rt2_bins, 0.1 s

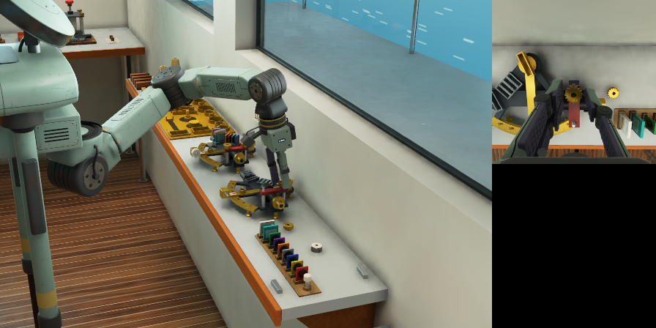R 692 -183 98, 19 -1 -98, -10 -99 -1, 31. Base. Camera -29 -1547 776, 38 84 -38, 91 -41 1

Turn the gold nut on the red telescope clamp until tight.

0 128 128 128 127 131 128 174 128 128 128
